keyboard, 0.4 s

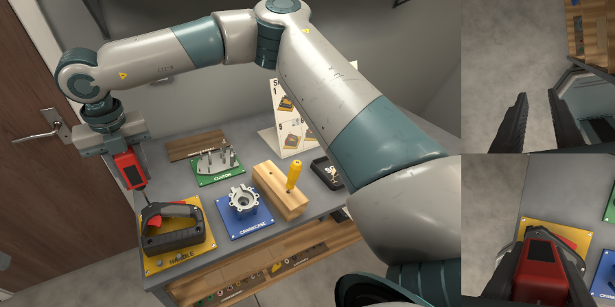R -232 407 334, 1 100 1, 89 -1 45, 42. L -455 433 140, 0 100 0, 92 0 39, 29. Base. Head -24 44. Camera 596, 0 70 72, 100 0 0

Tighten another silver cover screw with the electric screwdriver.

R> f1 w1 x10
